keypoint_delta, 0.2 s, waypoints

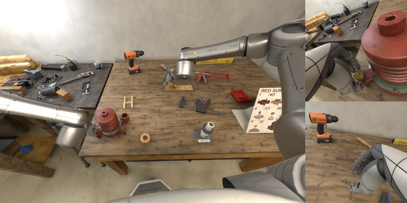R 82 486 594, -41 91 10, 23 0 97, 31, tips 15 27 134, 25 74 136, 7 74 135, -11 43 71. L -342 604 291, 13 99 10, 66 -1 -75, 31, tips 15 -27 134, 25 -75 135, 7 -74 136, -11 -43 71. Base. Camera 690, 0 76 65, 100 0 0

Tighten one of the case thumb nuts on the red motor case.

R501501501501500505499500496t500499500i500500500m500500500r500500500 L503500503510497517485503482t500500500i501499500m500500500r500500500 B500500500
